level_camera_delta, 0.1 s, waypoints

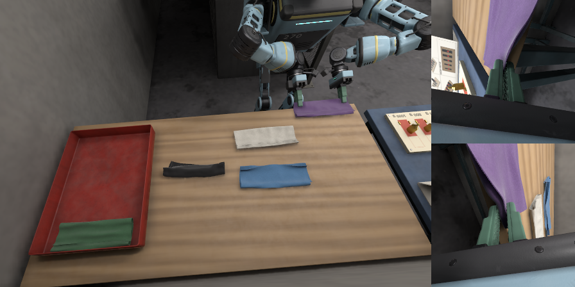R 358 739 635, 8 47 -88, 3 -88 -47, 11. L 563 740 652, 7 46 -88, -3 89 46, 4. Base. Camera 1597, -3 86 51, 100 4 0

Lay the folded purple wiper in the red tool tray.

R500496498500500500489 L500498500501500500501 B500500500
